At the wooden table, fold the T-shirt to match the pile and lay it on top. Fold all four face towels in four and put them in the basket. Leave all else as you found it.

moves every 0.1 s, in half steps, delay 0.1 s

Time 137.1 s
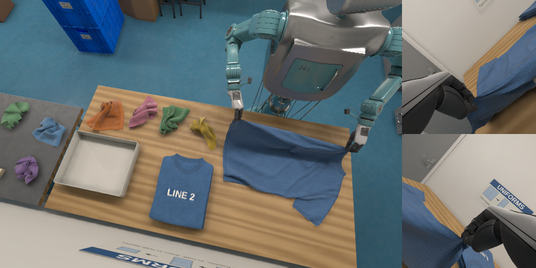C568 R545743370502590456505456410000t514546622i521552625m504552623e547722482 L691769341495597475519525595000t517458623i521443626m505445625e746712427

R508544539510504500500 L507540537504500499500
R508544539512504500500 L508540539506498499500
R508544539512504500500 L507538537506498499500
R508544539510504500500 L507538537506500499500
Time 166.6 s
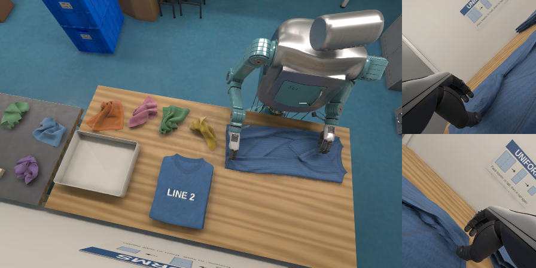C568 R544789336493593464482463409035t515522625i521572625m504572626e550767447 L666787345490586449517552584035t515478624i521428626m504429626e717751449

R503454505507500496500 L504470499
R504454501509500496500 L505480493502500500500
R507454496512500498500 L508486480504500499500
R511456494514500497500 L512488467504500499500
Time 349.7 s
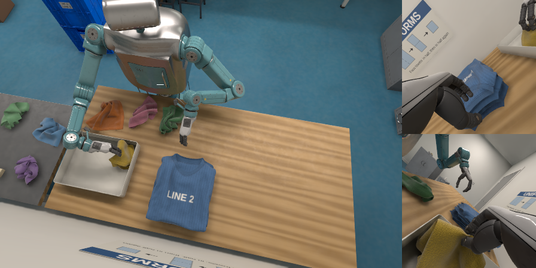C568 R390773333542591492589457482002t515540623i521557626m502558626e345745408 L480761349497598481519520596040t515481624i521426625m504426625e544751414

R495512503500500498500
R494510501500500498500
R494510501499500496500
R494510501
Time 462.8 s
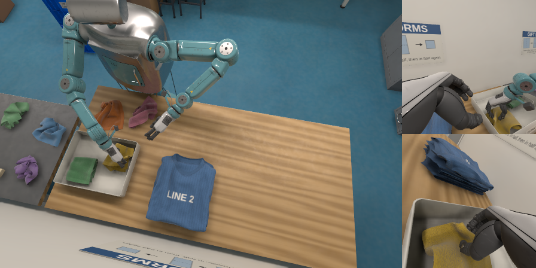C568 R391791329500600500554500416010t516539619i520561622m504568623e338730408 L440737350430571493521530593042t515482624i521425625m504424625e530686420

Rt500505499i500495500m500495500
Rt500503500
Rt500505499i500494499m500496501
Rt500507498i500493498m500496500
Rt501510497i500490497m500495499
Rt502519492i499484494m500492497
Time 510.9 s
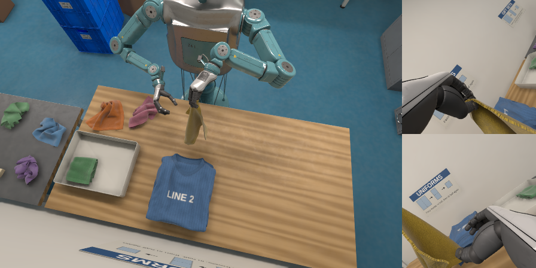C568 R462743384577520439438500421042t515518625i521575626m504576626e387738480 L495694361484584449551552569000t520458623i522444625m504450622e585690395

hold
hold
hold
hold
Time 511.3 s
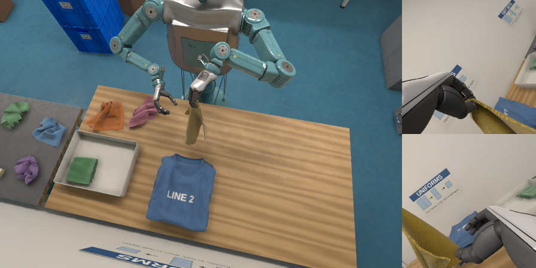C568 R462743384577520439438500421042t515518625i521575626m504576626e387738480 L495694361484584449551552569000t520458623i522444625m504450622e585690395

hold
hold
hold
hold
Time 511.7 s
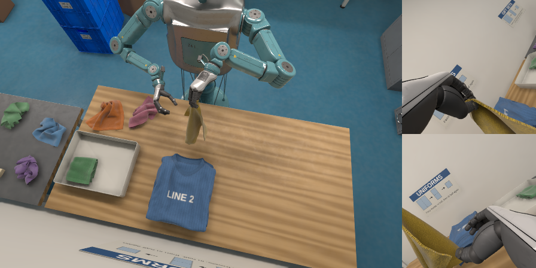C568 R462743384577520439438500421042t515518625i521575626m504576626e387738480 L495694361484584449551552569000t520458623i522444625m504450622e585690395

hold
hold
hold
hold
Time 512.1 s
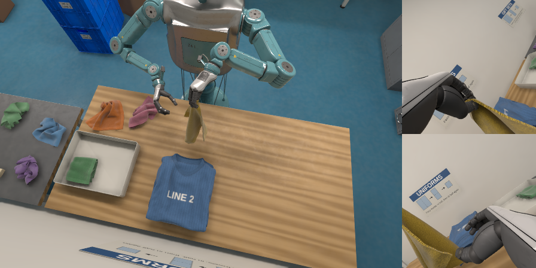C568 R462743384577520439438500421042t515518625i521575626m504576626e387738480 L495694361484584449551552569000t520458623i522444625m504450622e585690395

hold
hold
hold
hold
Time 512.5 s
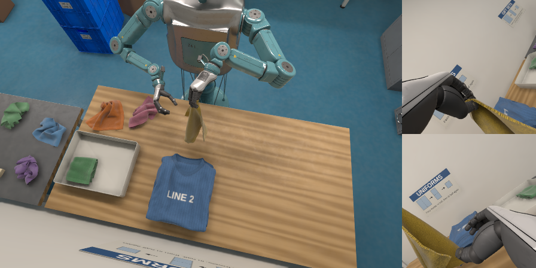C568 R462743384577520439438500421042t515518625i521575626m504576626e387738480 L495694361484584449551552569000t520458623i522444625m504450622e585690395

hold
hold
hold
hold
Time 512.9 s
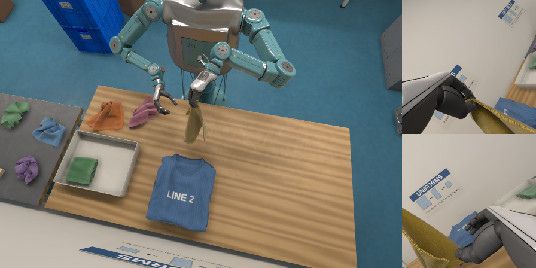C568 R462743384577520439438500421042t515518625i521575626m504576626e387738480 L495694361484584449551552569000t520458623i522444625m504450622e585690395

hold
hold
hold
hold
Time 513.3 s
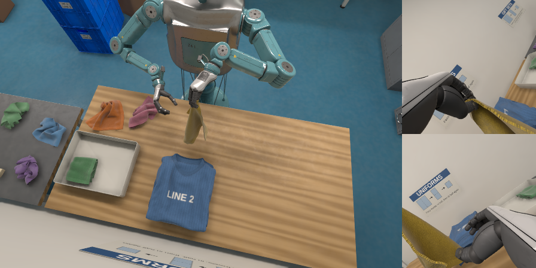C568 R462743384577520439438500421042t515518625i521575626m504576626e387738480 L495694361484584449551552569000t520458623i522444625m504450622e585690395

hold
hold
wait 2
R509500496500494502500
R521500494503488504500i500501500
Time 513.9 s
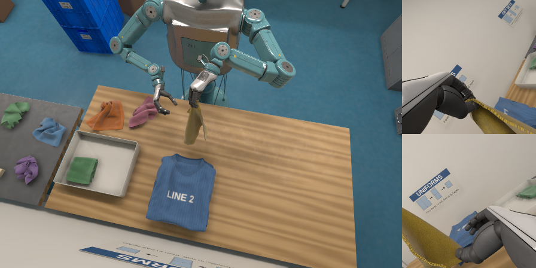C568 R462743384577520440439500421042t515518625i521575626m504576626e387738480 L495694361484584449551552569000t520458623i522444625m504450622e585690395

R533500489503482505500
R540502488505476507500t500499500m500501500
R542504488506472509500
R540504486506474509500
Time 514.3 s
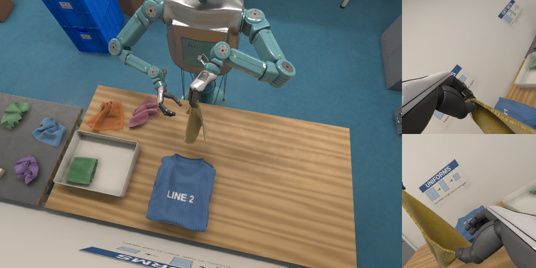C568 R470743382584525452451500413043t515518625i521576626m504576626e387736474 L495694361484584449551552569000t520458623i522444625m504450622e585690395

R537504489504484507500
R535506491
R533506491e521510473
R531508490500500502500
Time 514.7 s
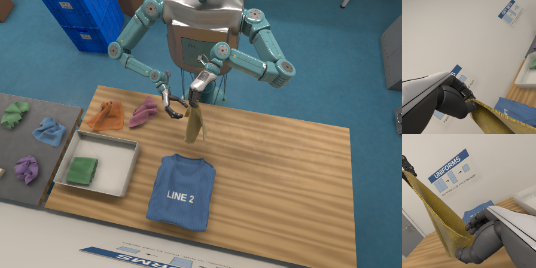C568 R478745380587529461460500408044t515517625i521576626m504577626e388734466 L495694361484584449551552569000t520458623i522444625m504450622e585690395

R529508490
R529508490500500502500
R523510491
R519508494502500502500
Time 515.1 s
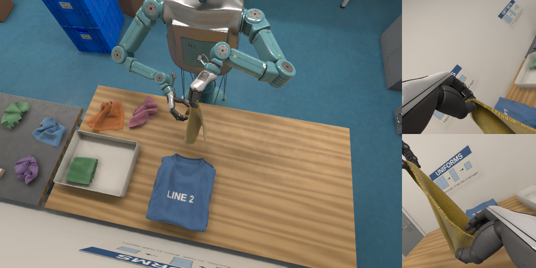C568 R484746378587530462460499408044t515517625i521576626m504577626e393736461 L495694361484584449551552569000t520458623i522444625m504450622e585690395

R513508495
R507504496
R504502499
R502500500
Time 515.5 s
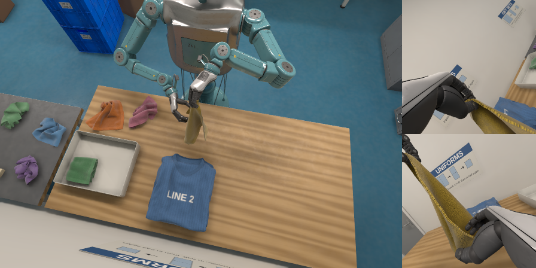C568 R487748377587531462460500408044t515517625i521576626m504577626e395738459 L495694361484584449551552569000t520458623i522444625m504450622e585690395

hold
hold
hold
hold
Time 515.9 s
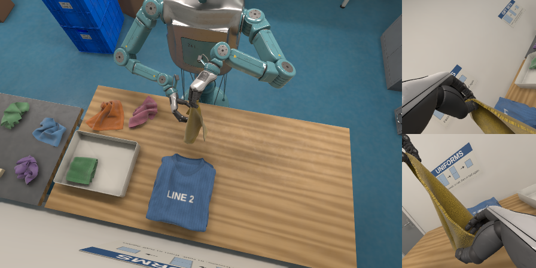C568 R487748377587531462460500408044t515517625i521576626m504577626e396738459 L495694361484584449551552569000t520458623i522444625m504450622e585690395

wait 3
Rt500503500i500498500m500498500
Rt501513498i500492499m500495499
Rt500504499i500497499m500498499
Rt501513497i500491498m500494498
Rt500498501i500500501m500498501
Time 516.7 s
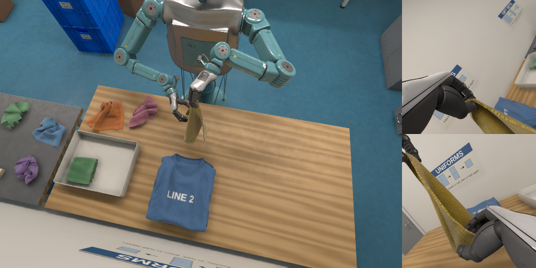C568 R487748377587531462460500408031t516525624i521571625m504573625e396738459 L495694361484584449551552569000t520458623i522444625m504450622e585690395

Rt500502500i500498500m500499500
Rt501515496i500490498m500495499
Rt500501500i500498500m500499500
Rt501509498i500494499m500495499
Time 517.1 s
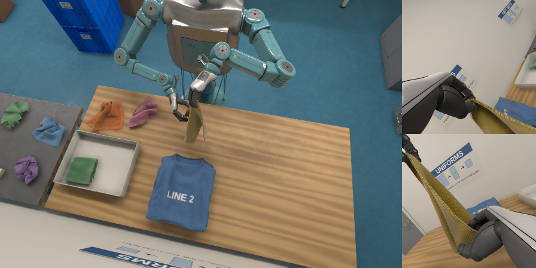C568 R487748377587531462460500408024t516529623i521567624m504570625e396738459 L495694361484584449551552569000t520458623i522444625m504450622e585690395

Rt499492503i500504502m500500501
Rt500498501i500500501
Rt501511497i499491498m500495499
Rt500501501i500497500m500496500
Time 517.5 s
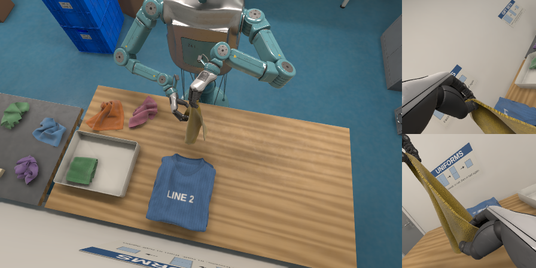C568 R487748377587531462460500408020t516531623i521565625m504568625e396738459 L495694361484584449551552569000t520458623i522444625m504450622e585690395

Rm500496500
Rt499493502m500502501
Rt501510497i500493498m500497499
Rt502522492i499485495m500493498
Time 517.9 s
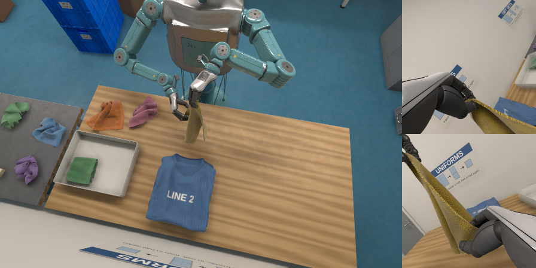C568 R487748377587531462460500408015t516533624i521561625m504564625e396738459 L495694361484584449551552569000t520458623i522444625m504450622e585690395

Rt499502501i500498501m500496501
Rt499492502i500505502m500497501
Rt500501500i500499500m500500501
Rt502518493i499487495m500494497
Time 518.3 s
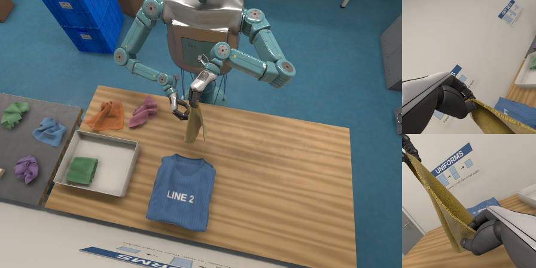C568 R487748377587531462460500408006t515538623i521558625m504560625e396738459 L495694361484584449551552569000t520458623i522444625m504450622e585690395

Rt503529488i499481492m501491496
Rt504532483i499479490m501489495
Rt505533481i499477488m501490495
Rt505533481i499476488
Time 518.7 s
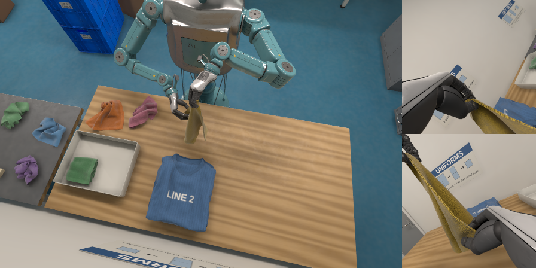C568 R487748377587531462460500408000t516542622i520556624m505555623e396738459 L495694361484584449551552569000t520458623i522444625m504450622e585690395

hold
Rm500490496
Rt505533480i498475487m500490495
hold
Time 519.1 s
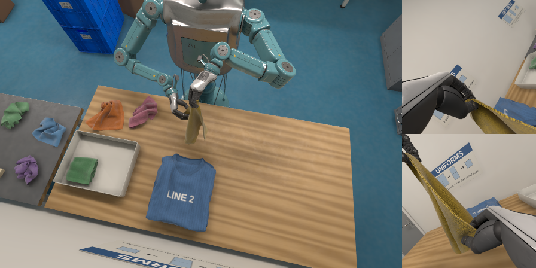C568 R487748377587531462460500408000t516543622i521555624m505555624e396738459 L495694361484584449551552569000t520458623i522444625m504450622e585690395

hold
Rm499490495
hold
hold
hold
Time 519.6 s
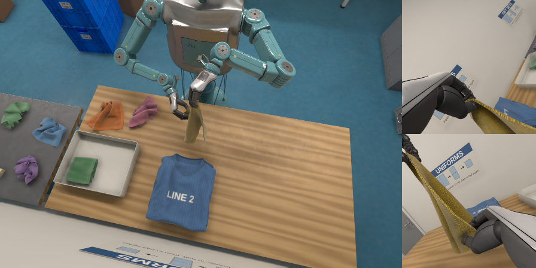C568 R487748377587531462460500408000t516543622i522555624m504554623e396738459 L495694361484584449551552569000t520458623i522444625m504450622e585690395

R493498495499498506500t504534480 L507502503502494502500
R486494489498496513500 L513506506505486503500
R478488480498492519500 L520510510507478503500e491494498
R473484475499490525500i497474487m501490495 L525514513507474505500e489494498
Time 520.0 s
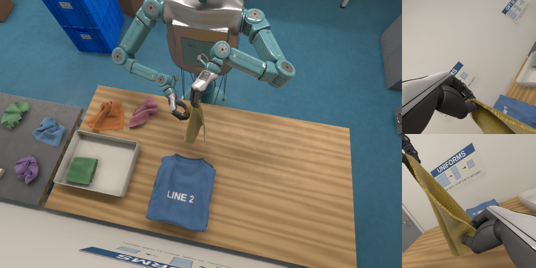C568 R485747376586536464462497408000t516544622i522555625m504554623e394735458 L497695362486585450545551573000t519458623i522444625m504450623e584690395

R470480473499490527500 L525516513509470506500e489496496
R473480475500488529500 L525518513511470506500
R473478475498488529500 L525518511511470504500
R475478474497488527500t505535479 L525520511509470504500
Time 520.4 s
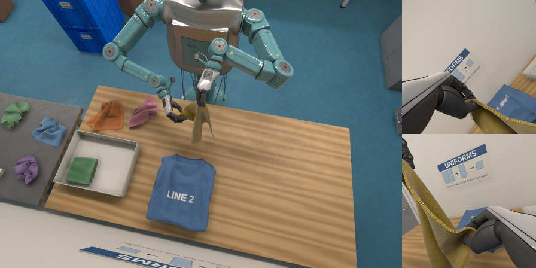C568 R479744371580552470471489405000t516543622i522555625m503553623e389722451 L503698365492588453526547584000t519458623i522444625m504449623e582689395

R478478474499488527500e490426471 L521520512509470506500e483494495
R481478475499488527500i497474486e495424473 L520520510509470506500e487482496
R483476477495488527500 L520520510509474506500e492480500
R486476478493486528500 L518522511507476507500e498486498
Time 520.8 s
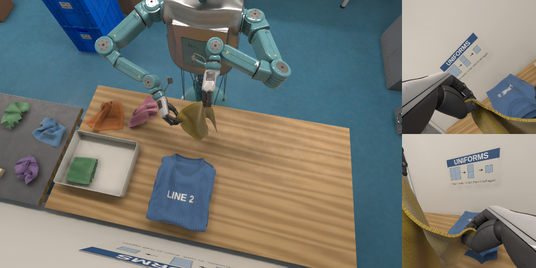C568 R474740365570566475482483403000t516544622i522555625m503553623e386707445 L508703367498591458505542591000t519458623i522444625m504449623e579688394

R487474478493484528500 L518526511505478507500e502476502
R485474476493484528500 L516526511504480507500e505464503
R486472478493484526500 L516526511504480507500e507458505
R488474480493484526500 L516528511505480507500e503466504
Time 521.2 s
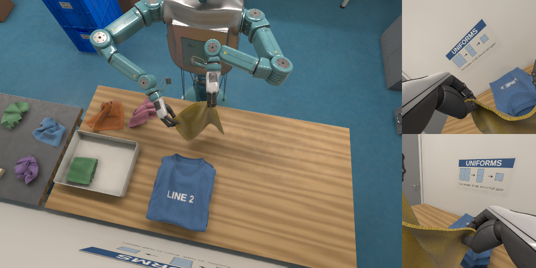C568 R470735361558578479498475403000t516544622i521555625m503553623e387693441 L511708370499592461489538592000t518458623i522444625m504449623e579683394

R490470480493484526500 L516528511505480507500e496474503
R490472480493484528500 L516532509505480507500e496476503
R492468479493482528500 L514532509505480507500e490480502
R492468481493482526500 L512532510504480507500e490486500
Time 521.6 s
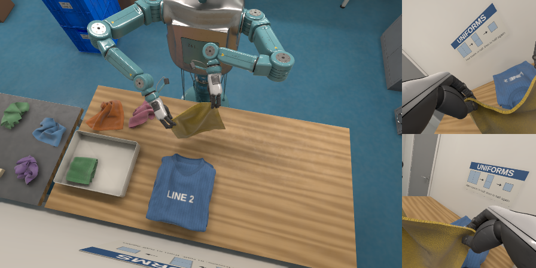C568 R468729356545587481515471405000t515544622i521555625m503553623e391679438 L515714372499593464473534590000t518458623i522444625m504449623e579677395

R495474483494486524500 L510532508504482507500e492490500
R497474484494488522500 L507526507503486505500e492492500
R498482490495490517500e520470496 L507522507505488503500e491494498
R496488493496494511500 L505516503503492504500e494492501
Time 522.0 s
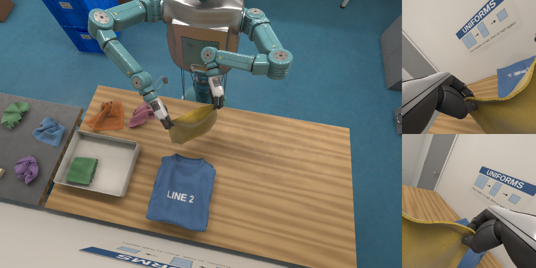C568 R466724353532593480529471409000t515544622i521555625m503553623e398664437 L517721374499594466461531587000t518458623i522444625m504448623e577675395

L500506500500496502500e496492501
R500496500 Le498502498
hold
hold
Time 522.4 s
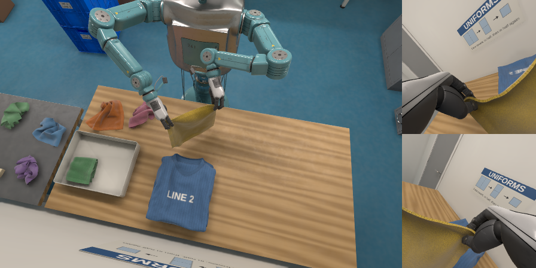C568 R466723352529593480532471410000t515544622i521555625m503553623e399663436 L517723374499594467458530586000t518458623i522444625m504448623e576674395

hold
hold
R500502502 L500500502
hold
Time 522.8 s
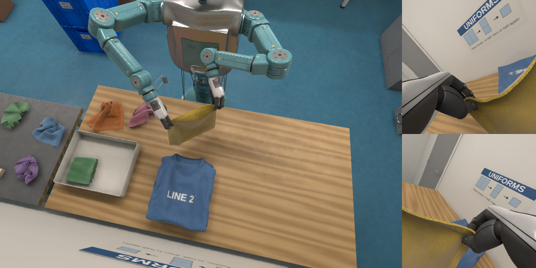C568 R466722352529593480532470410000t515544622i521555625m503553623e399663437 L517722374499594467458530586000t518458623i522444625m504448623e577674395

hold
hold
hold
hold
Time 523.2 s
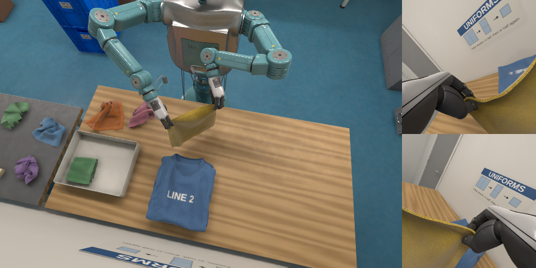C568 R466722353529593480532471410000t515544622i521555625m503553623e399664437 L517722375499594467458530586000t518458623i522444625m504448623e577674395

hold
hold
hold
hold
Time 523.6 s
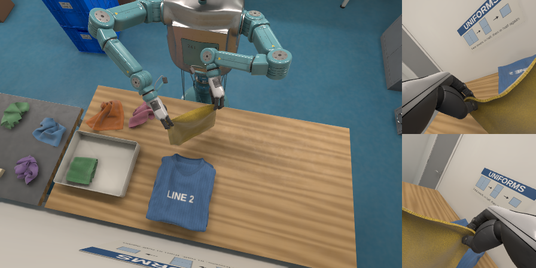C568 R466722353529593480532471410000t515544622i521555625m503553623e399664437 L517722375499594467458530586000t518458623i522444625m504448623e577674395

hold
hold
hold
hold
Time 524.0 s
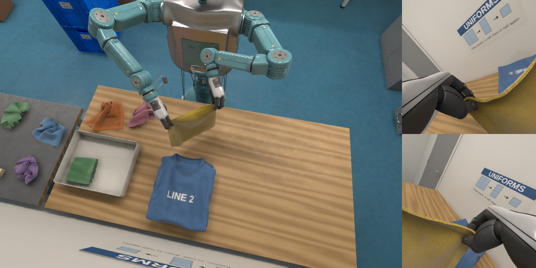C568 R466722353529593480532471410000t515544622i521555625m503553623e399664437 L517722375499594467458530586000t518458623i522444625m504448623e577674395

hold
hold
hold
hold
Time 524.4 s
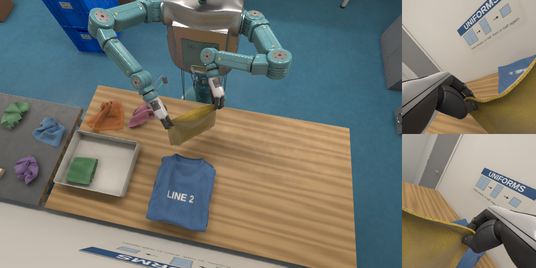C568 R466722353529593480532471410000t515544622i521555625m503553623e399664437 L517722375499594467458530586000t518458623i522444625m504448623e577674395

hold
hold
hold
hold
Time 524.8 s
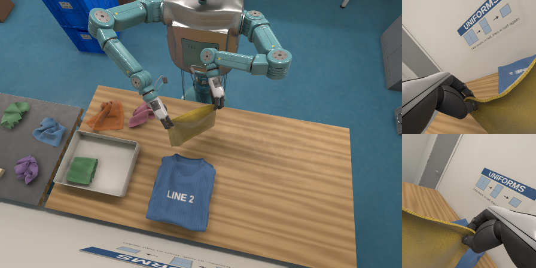C568 R466722353529593480532471410000t515544622i521555625m503553623e399664437 L517722375499594467458530586000t518458623i522444625m504448623e577674395

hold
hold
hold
R500512500 L500510500502500502500
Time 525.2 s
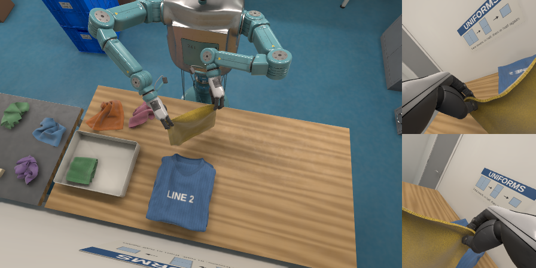C568 R466722353529593480532471410000t515544622i521555625m503553623e399664437 L517722375499594467458530586000t518458623i522444625m504448623e577674395

R500524502500498502500 L500522500505500505500e504500501
R498540502e499512496 L500534502505500507500e507494503
R499548504e492532491 L499538504508502509500e506494501
R497548507 L499540506508502509500e509498502
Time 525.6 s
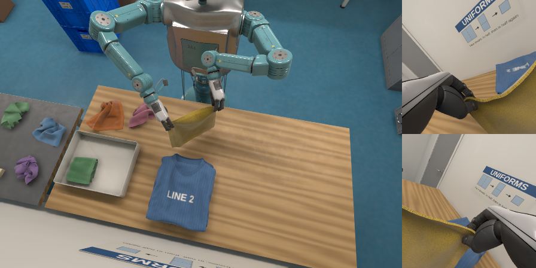C568 R466728353529594480533471410000t515544622i521555625m503553623e399666436 L517728375495595470457525587000t518458623i522444625m504448623e577674395

R496546509 L498540509508502509500e509506502
R493542514502500500500 L494538513512502508500e508512498
R490536520 L492534520514502507500
R488534531502498502500 L488534531514504507500
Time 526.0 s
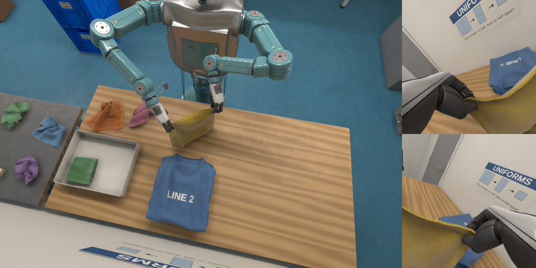C568 R464737355529594481533472410000t515544622i521555625m503553623e395674435 L516736377489597477458516589000t518458623i522444625m504449623e579675395

R483534540 L485534536513504506500
R481530540502500502500 L483530538513502506500
R482530542504500501500 L482530542513502506500
R484530542504498501500 L483530540513504506500
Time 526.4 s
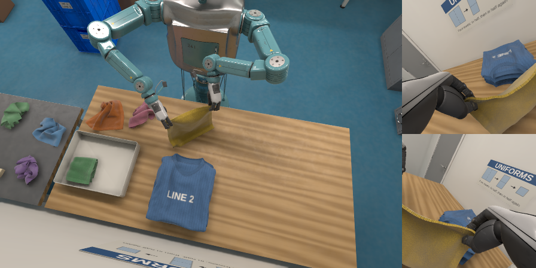C568 R461745363528594482533473410000t515544622i521555625m503553623e390680439 L512743385484598487459506591000t518458623i522444625m504449623e577680394

R483532538505498503500 L485532536513504506500
R485534536507498503500 L486534533511502506500e485518495
R484534534507498503500 L484534534511502504500
R484534534507498503500 L486532533511502504500
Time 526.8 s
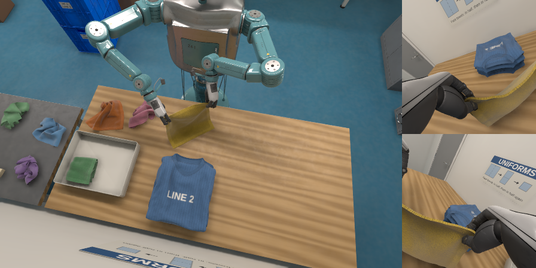C568 R458752372527595486535477409000t515544622i521555625m503553623e385684444 L509750394480598495461496592000t518458623i522444625m504449623e574684393

R484532534507498503500 L486532533511502504500
R487534535507498503500 L487534535511502506500
R487534535507498503500 L484534534511502506500
R485532536509498502500e491504514 L484532534511504504500
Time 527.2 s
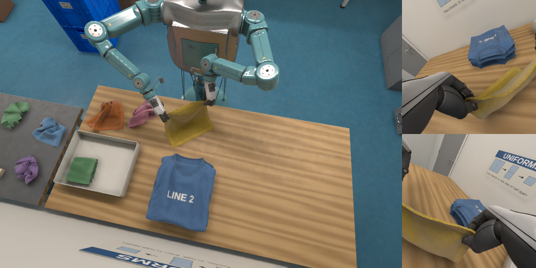C568 R454759379525596491536482409000t515545622i521555625m503553623e382687447 L506757401477597504463487592000t518458623i522444625m504449623e571690392

R485532536509500504500e492500512 L484532534511504504500e488536500
R485532536509498504500t505533480e494500509 L487532535513502506500e491540504
R484532534511498504500e494498509 L487532535514502507500
R484530534511498504500e495496507 L484530534514504507500
